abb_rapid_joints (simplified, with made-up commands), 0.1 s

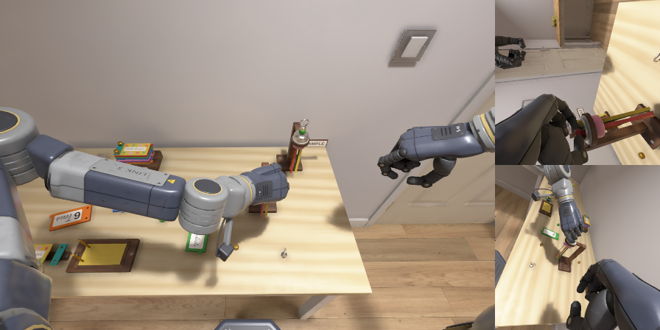R joints 84 81 -64 103 114 -90 -42, 380 -300 295, 0 1 -100, 42 91 1, 6, tips 18 32 106, 18 62 108, 7 43 74, -10 40 66, -21 39 60. L joints 25 89 -107 120 18 -50 21, 443 -46 206, 77 0 -64, -1 100 0, 3, tips 17 -33 107, 19 -58 107, 7 -43 68, -10 -41 60, -22 -41 55. Torso joints 560. Base. Head 0 49. Camera 110 -1 657, 65 0 -76, 0 -100 0
T_ROB_R: MoveAbsJ [84.0,81.5,-64.5,103.3,114.2,-90.0,-42.1], v10, fine, tool0;
T_ROB_R: g_MoveTo 5.9;
T_ROB_R: Set_thumb [17.6,32.0,106.3];
T_ROB_R: Set_index [17.8,62.4,108.1];
T_ROB_R: Set_middle [6.6,43.3,73.8];
T_ROB_R: Set_ring [-10.0,40.2,65.9];
T_ROB_R: Set_little [-21.1,38.7,59.8];
T_ROB_L: MoveAbsJ [25.2,89.4,-107.5,120.4,17.9,-50.4,20.7], v10, fine, tool0;
T_ROB_L: g_MoveTo 2.5;
T_ROB_L: Set_thumb [17.5,-33.3,106.7];
T_ROB_L: Set_index [18.5,-58.2,107.3];
T_ROB_L: Set_middle [6.7,-43.5,68.0];
T_ROB_L: Set_ring [-10.4,-41.4,59.9];
T_ROB_L: Set_little [-21.5,-40.8,54.7];
Set_torso [559.7];
Set_base [0.0,0.0,0.0];
Set_head [0.0,49.4];

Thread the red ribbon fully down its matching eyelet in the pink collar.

T_ROB_R: g_MoveTo 6.2;
T_ROB_R: Set_thumb [17.6,32.1,106.3];
T_ROB_R: Set_index [17.7,62.2,108.0];
T_ROB_R: Set_middle [6.5,43.4,74.0];
T_ROB_R: Set_ring [-10.1,40.2,65.8];
T_ROB_R: Set_little [-20.7,38.7,59.8];
T_ROB_L: g_MoveTo 5.3;
T_ROB_L: Set_thumb [17.6,-32.1,106.8];
T_ROB_L: Set_index [18.5,-59.7,107.6];
T_ROB_L: Set_middle [6.7,-43.4,68.0];
T_ROB_L: Set_ring [-9.9,-41.5,59.5];
T_ROB_L: Set_little [-21.4,-40.8,54.3];
